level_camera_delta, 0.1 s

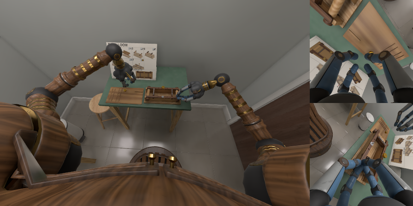R 182 634 450, -76 64 4, 5 0 100, 7, tips 0 -13 178, 11 -1 178, 2 13 179, -6 1 172. L -212 599 566, 1 98 18, -5 18 -98, 34, tips 0 27 179, 27 0 179, 0 -27 179, -26 0 179. Base. Camera 727, 0 85 52, 100 0 0

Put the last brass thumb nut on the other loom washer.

R499502500500500500493t500502499i496500498m500496498r492500505 L483508501492473497500i499500500m500500500 B500500500
